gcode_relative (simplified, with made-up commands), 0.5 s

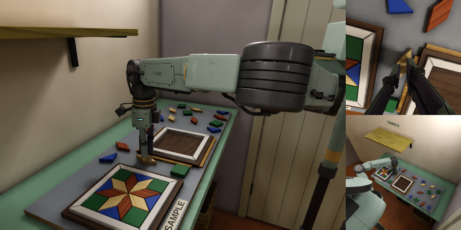R 675 156 812, 0 0 -100, 26 -97 0, 12. Base. Camera 371 670 1164, 36 -86 -37, -92 -39 2

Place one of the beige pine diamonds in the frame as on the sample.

G91 G1 X-2.0 Y2.3 Z-13.3 A0.0 B0.0 C-0.5 S12.0
